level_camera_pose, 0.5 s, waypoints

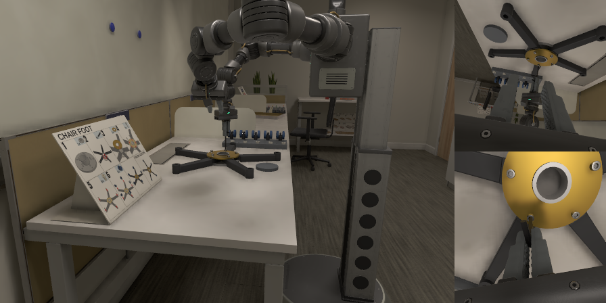R -6 297 1611, 0 100 -1, -84 0 -55, 5. L -41 123 1140, 17 71 69, -97 0 24, 30. Base. Camera 429, 0 24 97, 100 0 0
R499574653500600499416500445005 L490531535517571569403500524030 B500500500

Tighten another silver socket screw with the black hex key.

R499576653500600499416500445000
